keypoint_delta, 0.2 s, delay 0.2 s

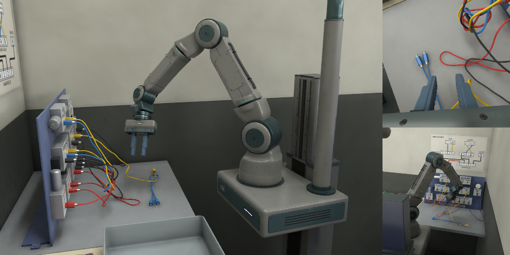R -199 392 1252, -7 87 -49, -99 0 14, 28. Base. Camera 555, 0 23 97, 100 1 0

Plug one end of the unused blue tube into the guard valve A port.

R539560456542501521543501486 B500500500
